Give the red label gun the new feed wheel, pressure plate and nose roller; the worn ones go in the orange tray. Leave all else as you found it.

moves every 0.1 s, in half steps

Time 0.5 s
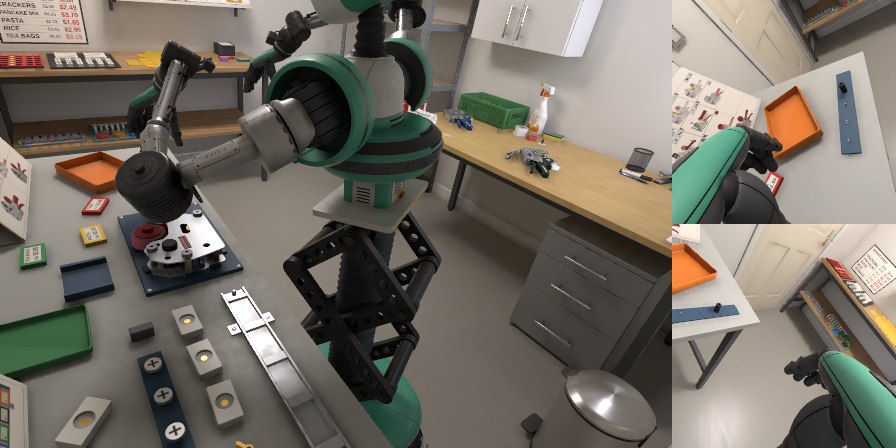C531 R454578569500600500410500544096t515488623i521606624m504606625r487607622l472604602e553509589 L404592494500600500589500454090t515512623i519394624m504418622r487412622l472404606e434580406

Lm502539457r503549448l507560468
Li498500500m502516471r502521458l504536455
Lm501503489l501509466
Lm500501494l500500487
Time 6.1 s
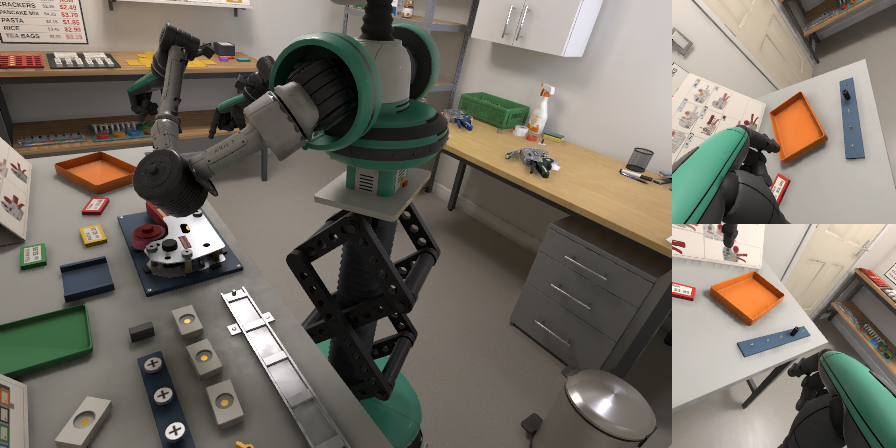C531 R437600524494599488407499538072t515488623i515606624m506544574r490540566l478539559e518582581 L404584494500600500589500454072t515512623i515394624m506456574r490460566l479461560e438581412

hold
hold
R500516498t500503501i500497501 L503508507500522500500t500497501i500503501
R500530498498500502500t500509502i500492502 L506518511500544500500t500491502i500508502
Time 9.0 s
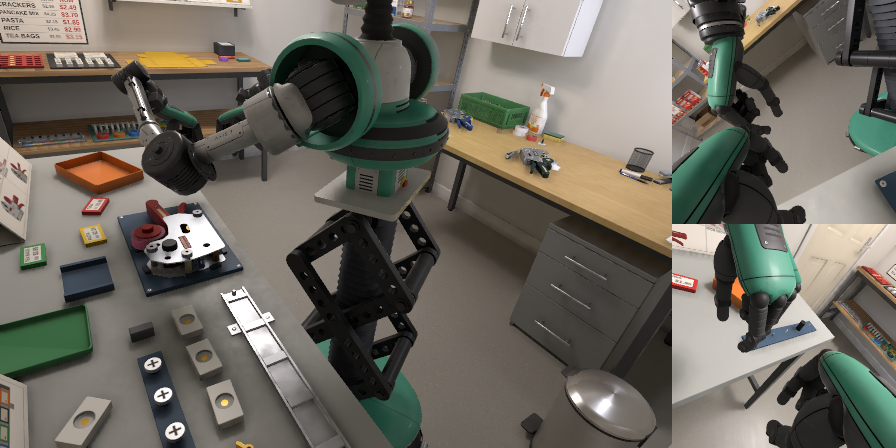C531 R437608524493599487407499538009t515530624i516564625m506544575r490541566l479539559e521585581 L413608509500600500421500439024t515480624i515426625m506456574r490460566l478461560e435580430

B502497513
B503494523
B504492533
B505490542
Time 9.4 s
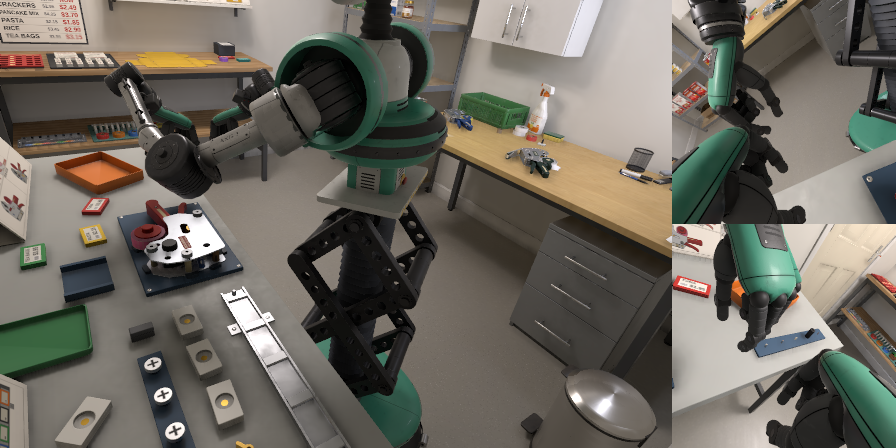C531 R434608520494599486405499531009t515530624i516564625m506544575r490541566l479539559e515585583 L411608503500600500426500433024t515480624i515426625m506456574r490460566l478461560e438580427

B506488551
B508486559
B509485567
B510483572
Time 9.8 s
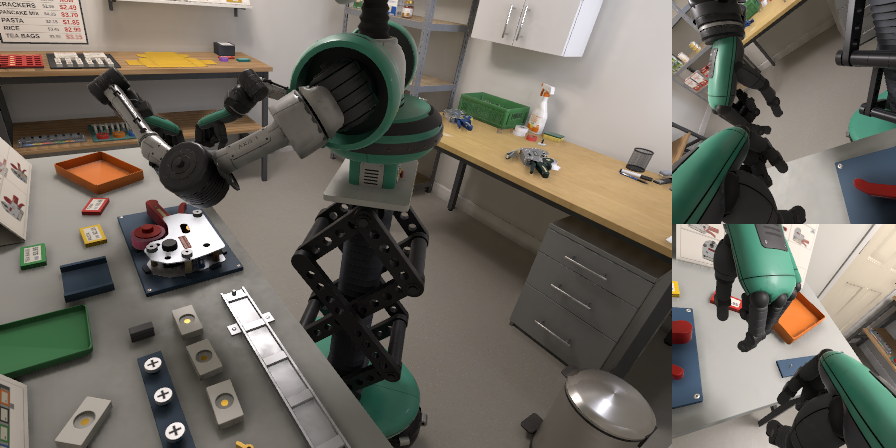C531 R427608509497599486401499514009t515530624i516564625m506544575r490541566l479539559e497585585 L408608489500600500439500421024t515480624i515426625m506456574r490460566l478461560e446580419

B510482577
B511481582
B511481585
B512480587
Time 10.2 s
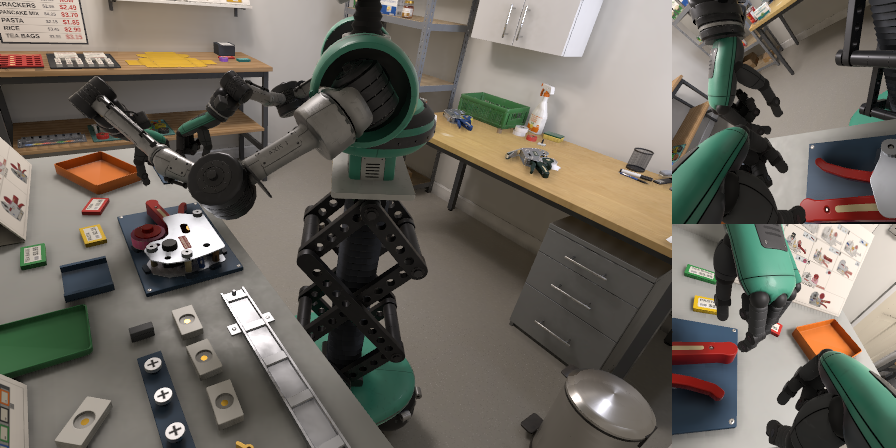C531 R421608494500599485400499491009t515530624i516564625m506544575r490541566l479539559e472585584 L407608469500600500458500409024t515480624i515426625m506456574r490460566l478461560e461580410

B512480587
B512480587
B512481584
B511481581
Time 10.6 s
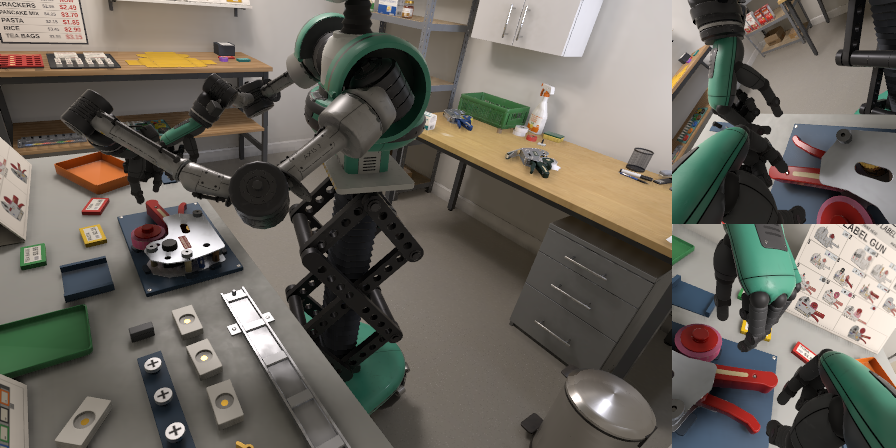C531 R419608476504599486406499467009t515530624i516564625m506544575r490541566l479539559e447585576 L411608449500600500482500402024t515480624i515426625m506456574r490460566l478461560e477580405

B510482577
B509483573
B509485566
B508486558
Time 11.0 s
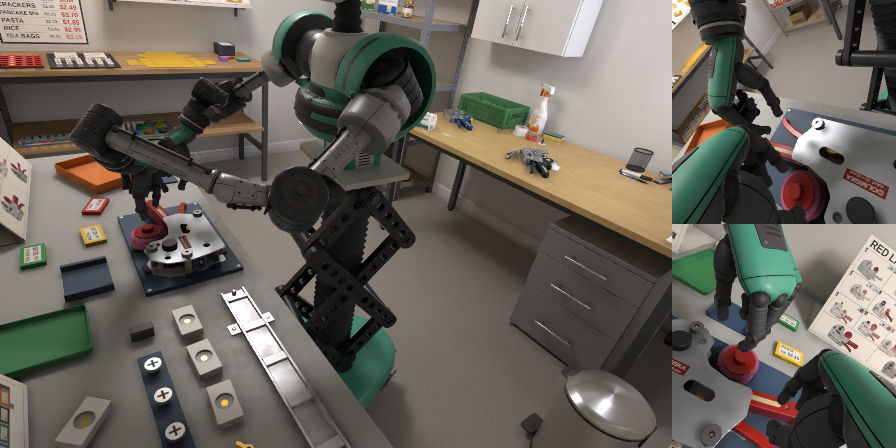C531 R420608462506599487414499449009t515530624i516564625m506544575r490541566l479539559e427585564 L418608434500600500501500400024t515480624i515426625m506456574r490460566l478461560e492580403

B507488550
B505490542
B504493532
B503495522
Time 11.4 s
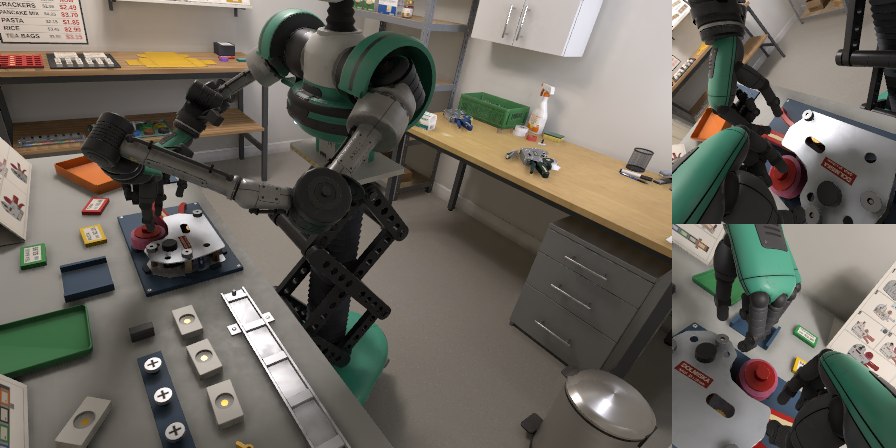C531 R422608455508599488420499441009t515530624i516564625m506544575r490541566l479539559e417585556 L423608426500600500512500401024t515480624i515426625m506456574r490460566l478461560e501580404

B502497513
hold
hold
hold
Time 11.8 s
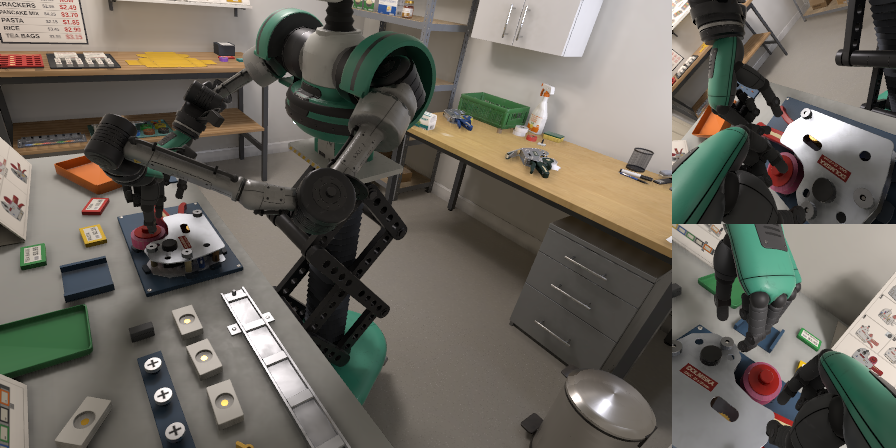C531 R422608453508599488421499439009t515530624i516564625m506544575r490541566l479539559e415585554 L424608425500600500514500401024t515480624i515426625m506456574r490460566l478461560e503580404

hold
R509512479491504493500t500504500i500496500 L514514500
R517524458484508485500 L526530500
R523534447478510482500i500496500 L530540501
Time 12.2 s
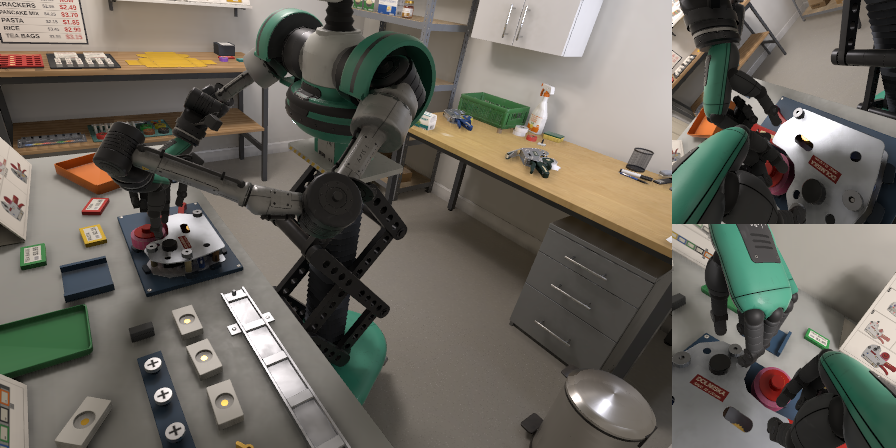C531 R424611447514597480419500442004t516533624i516560625m506543575r490541566l479539559e417587553 L427612425500600500514500401024t515480624i515426625m506456574r490460566l478461560e506581404

R520534449478508484500t499503500i500497500 L524540500
R515534466485506490500 L514536500498500500500
R506532485t500499500m500500499 L504530501
R503530496t501507498i502491497m500500498r500500499l500501499 L500522502
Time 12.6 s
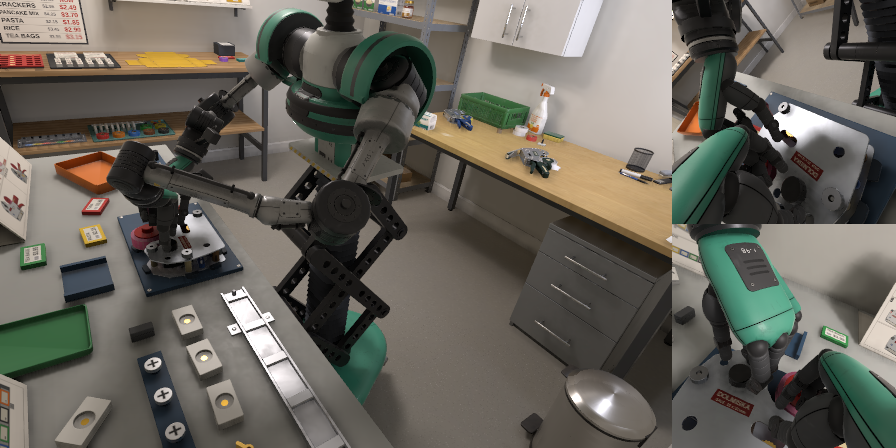C531 R427617441519594472417500445001t515534624i516557625m506544574r490541566l479539559e421592551 L430619425500600499514499401024t515480624i515426625m506456574r490460566l478461560e510584404

R500528500t500500501i500499500m500500499r500499500l500501500 L500518502
R500522502t501505499i501495499 L500510500
R500524502t501514495i502487494m500500498r500500497l500500498
Rt501517493i503483492m500500497r500500497
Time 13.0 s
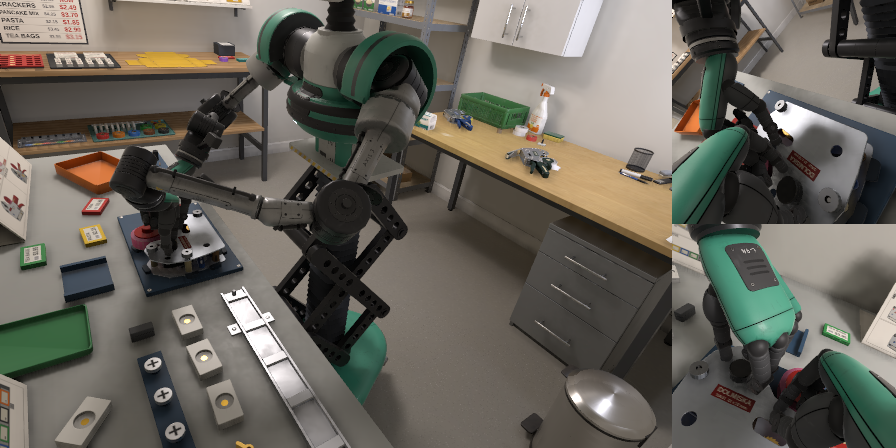C531 R427619441519594471417499445000t517540622i517551623m506544572r490540564l479540558e422593552 L430621425500600499514499401024t515480624i515426625m506456574r490460566l478461560e510585405

Rt500509497i502491497m500500497r500500497l501500497
R496522497t500511496i502489495m500500497r500500497l501501498
Rm500500497l501501498
Rt500510497i501491496m500500497r500500497l500500498
Rt498496502i499507502m500500502r500500502l499499502
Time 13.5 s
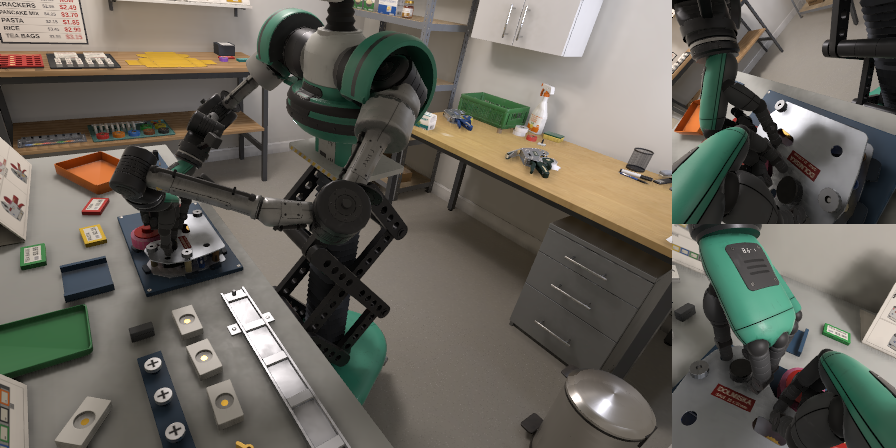C531 R427619441519594471417499445000t517540622i517550623m506544568r490540561l479540555e422593552 L430621425500600499514499401024t515480624i515426625m506456574r490460566l478461560e510585405

Rt498495503r500499503l500499502 L497502495
Rt497494503r500500503 L497502493
Rt497494503i499505502m500500502r500500502l500500502
Rt496493502i499504501m500500502l500500502
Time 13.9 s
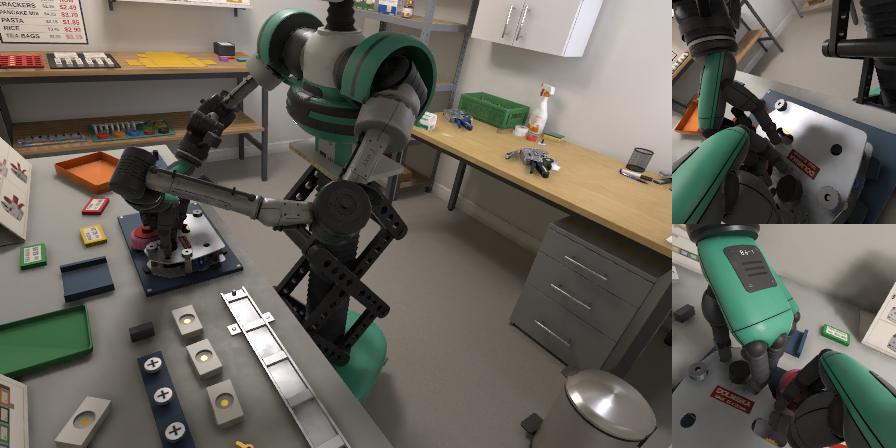C531 R427619441519594471417499445000t517539624i516556625m506544571r490539564l479539557e422593552 L430621425500600499514499401024t515480624i515426625m506456574r490460566l478461560e510585405

R498502498500500500500m500500502r500500502
Rt496492502i499504501m500500502r500501501l500500502
Rr500501501
Ri500499500m500500501
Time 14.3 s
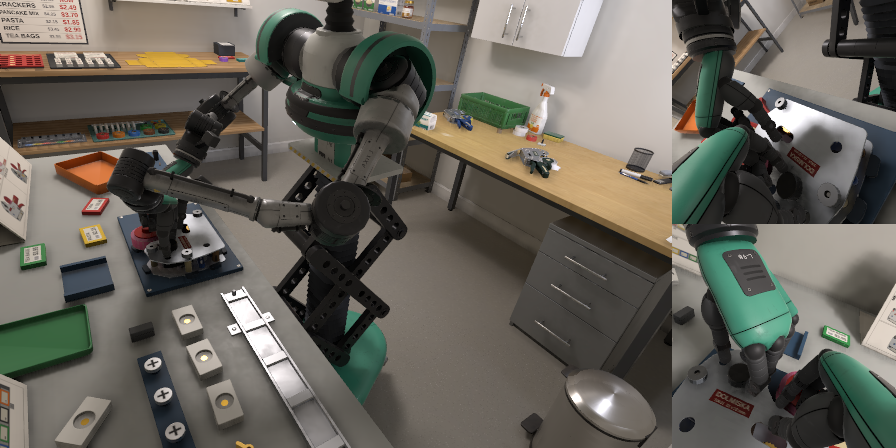C531 R426618440519594470417499445002t514535625i515560626m506544574r490540566l478539560e421593552 L429621424500600499514499401024t515480624i515426625m506456574r490460566l478461560e510585404

Rt498496500
Rl501500500 L500502502
R502502500502500498500 L499504504
R502500502504500499500 L499504506500502500500
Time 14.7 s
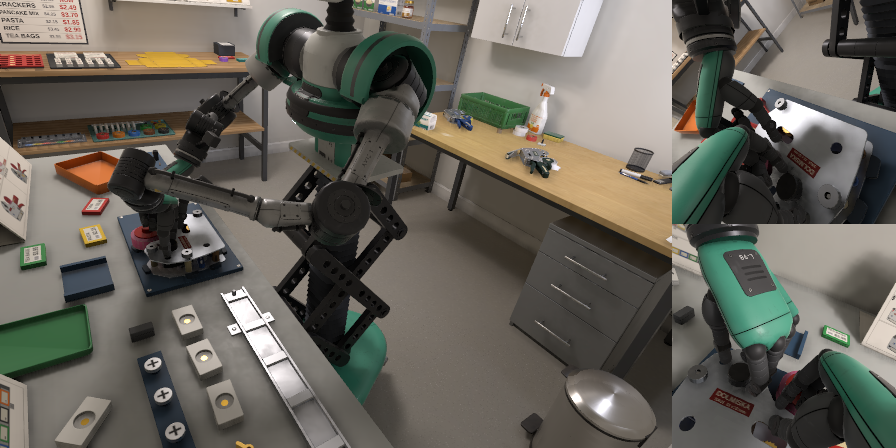C531 R427618440519594471417500445000t515535625i516558626m506544574r490540566l479539560e422593551 L429621425500600499514499401024t515480624i515426625m506456574r490460566l478461560e510585405

R502498502t498496500
Rt500501500
Rt502504500 L500502502i499498501
R500502500t502504500
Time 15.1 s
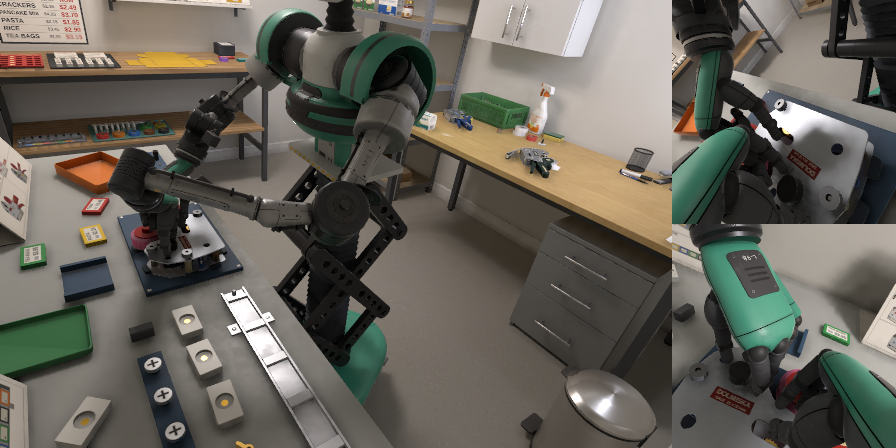C531 R427618441519594472417501445002t513534625i516558626m506544574r490540566l479539560e421593551 L429621425500600499513499401023t515480624i516427625m506456574r490460566l478461560e510585405

R500508500
R500514500t501501499 Li499497500
R500516500 Li499496500
R500520502
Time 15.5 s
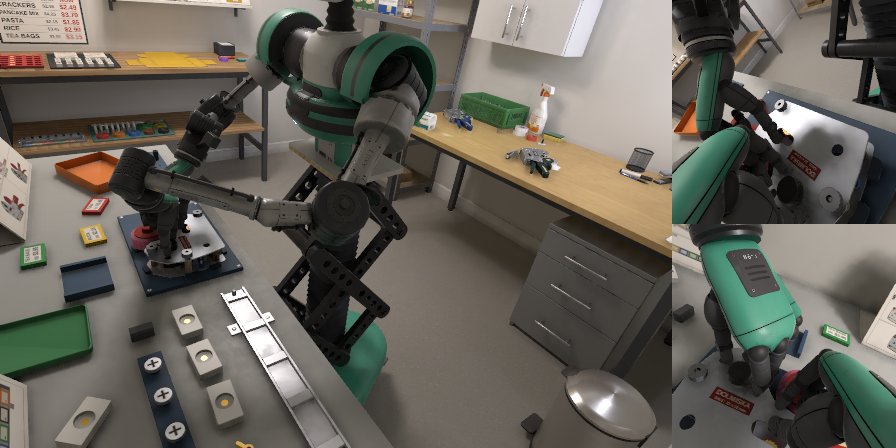C531 R427619441519594471417500445000t515535625i516557625m506544574r490540566l479539560e422593551 L429621425500600499513499401023t515480624i515427625m506456574r490460566l478461560e510585405

R502524502t500502499
R502528502t500503499 Li500497500
Ri499503501
Rt500505499
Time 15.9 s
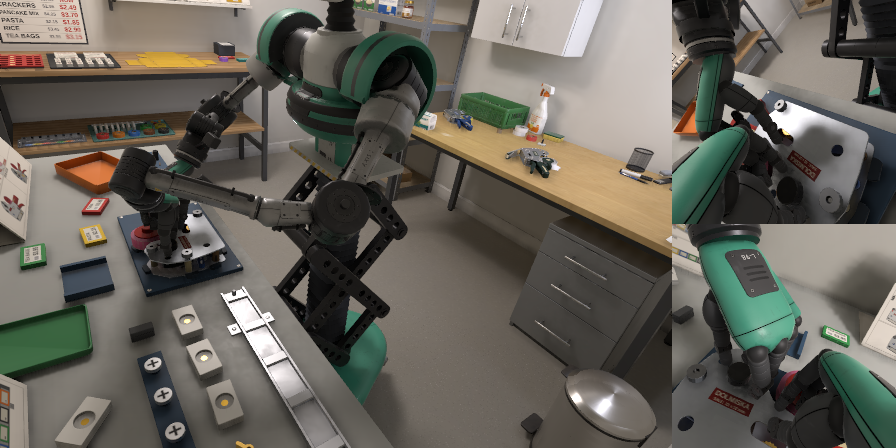C531 R426619440518594470417498445001t515533625i516555625m506544574r490540566l479539560e422594552 L430621425500600499513499401024t515480624i515425625m506456574r490460566l478461560e510585405

Ri499504501
Rt500506499 Li500498501
Rt500507499i499505501 Lt500496500i500502501
Lt500490500i500508500
Ri499505502 Lt500488500i501513500
Rt500507498 Lt500499499i501505499
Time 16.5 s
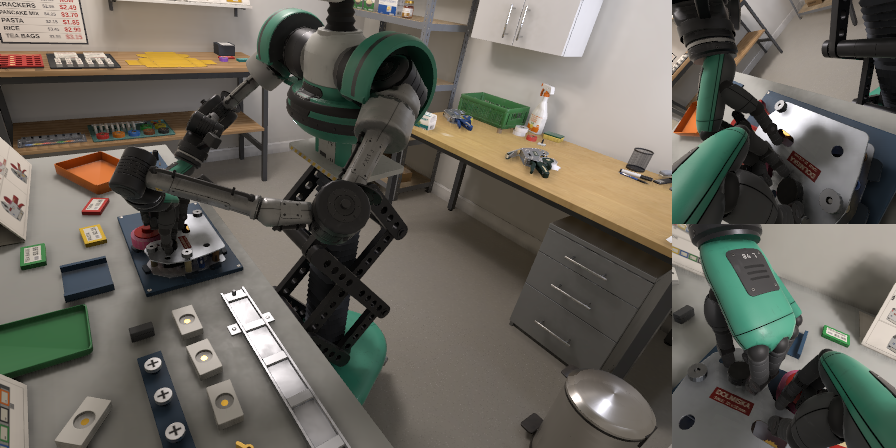C531 R427619441518594470417498445000t515535625i516556625m506544574r490540566l479539560e422594552 L430621425500600499513499401015t515475625i515433626m506456574r490460566l478461560e510585405

Lt501491497i502509497m500500498r500500498l501500499
Ri499505502 Lt502479493i503518493m500500497r500500497l501500497
Rt500508498i499506502 Lt503468488i504528488m500500497r500500497
Lm500500497r500500497l501500497
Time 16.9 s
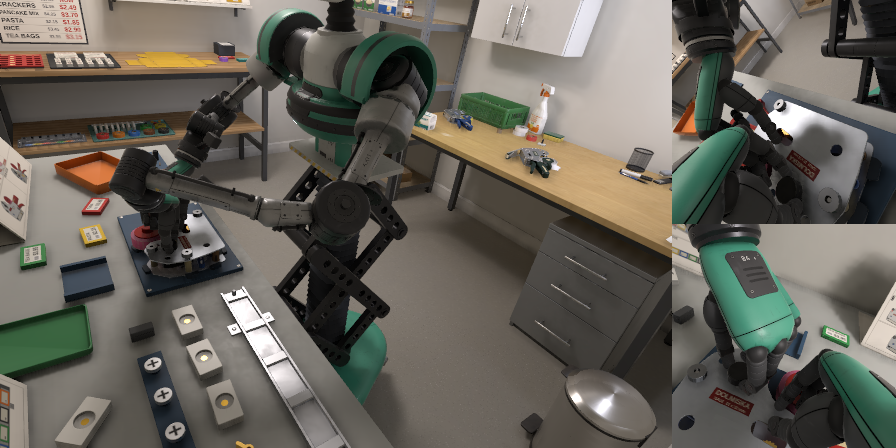C531 R427619441518594470417498445000t515534625i516556625m506544574r490540566l479539560e422594552 L430622425500600499513499401011t516473624i520437624m506456571r490460563l479461557e510585405

Rt500509497 Lt503468488i502527489m500500497r500500497
Ri498507502 L498496500m500500497r500500497l500500498
L496492499m500500497r500500497l500500498
Rt500509497 L494492497t505468487m500500497l500500498
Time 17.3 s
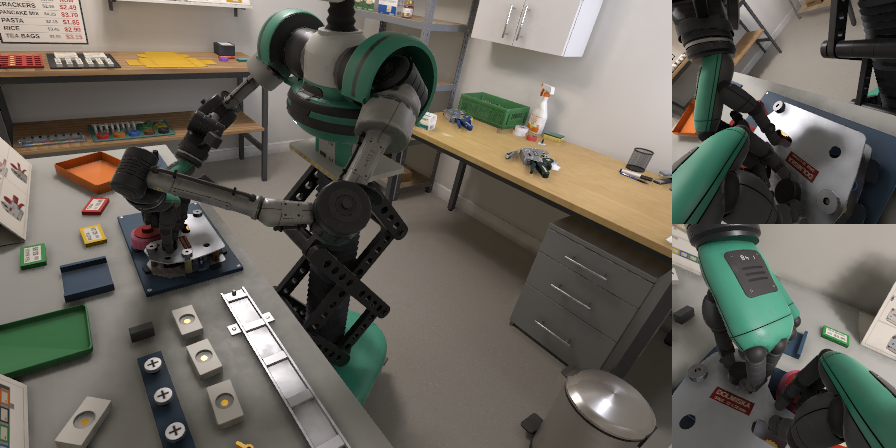C531 R427618441518594470417498445000t515535625i516556626m506544574r490540566l479539560e422594552 L430621426500600499513499401011t514473624i516437624m506456568r490460560l479461554e510585405

Ri499507501 L492490497t506468487m500500497r500499497l500499498
L492488497
Rt501510497i499508501 L492486497m500500497l500499498
L496494497t504470488i505526488m500499498r500499499
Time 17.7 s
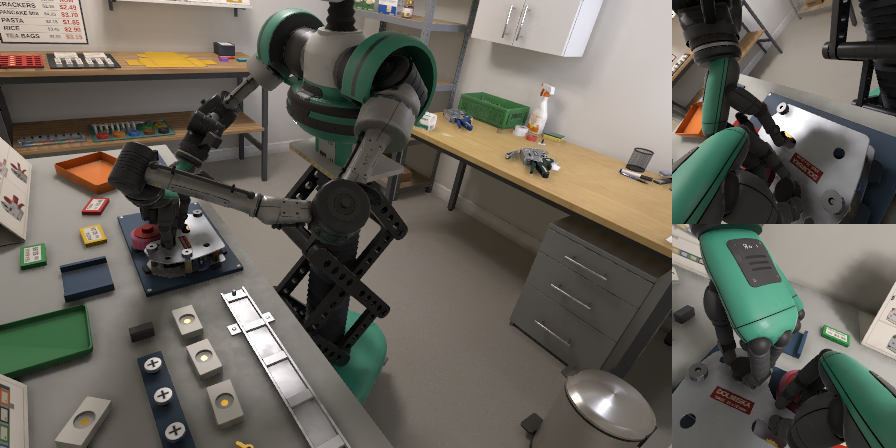C531 R427619441518594470417498445000t515536624i516558625m506544574r490540566l479539560e422594552 L430619425500600499513499401011t516472624i515436625m506456564r490459557l478459552e509585405

Rt500509497 L496496497t502478493i503519493m500499498l500499499
Lt501487497i502511497m500499498r499499499l500499499
Lt501488497i502511497m500499499r499499499l500499499
Rt500510497i498506502 Lr500499499
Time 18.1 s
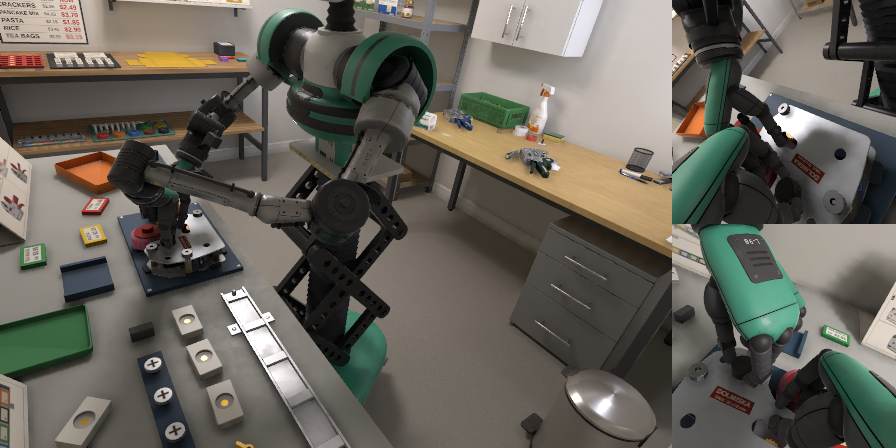C531 R427619441518594470417498445000t515536624i516558625m506544574r490540566l479539560e422594552 L430619426500600499513499401013t516473624i515435625m506455562r490458556l478458551e509584404

Lr500499499
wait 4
R500522500t501506497i498511502 Lt500488497i502510497r500499500
R500514500t500499497i497518501 L496496497t499490498i501508498
R498504500t500492498i497525501 L494478497502498500500t499492498i501507498
